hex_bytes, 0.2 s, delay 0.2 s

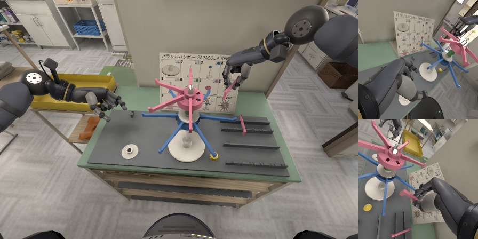R 181 317 410, 0 100 0, -82 0 58, 3, tips 15 38 125, 24 57 125, 7 56 126, -10 43 56, -22 41 51. L -219 379 340, 67 55 -50, -45 -22 -86, 39, tips 15 -10 124, 15 -84 125, 7 -43 74, -10 -40 66, -22 -39 59. Base. Head 0 51. Camera 628, 0 78 63, 100 0 0

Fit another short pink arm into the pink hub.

9888A57557E57D1A07FFF800800800800800800800800800800800800800800800800800800800800800983800800800800800800800800800800800800800800800800800800800800
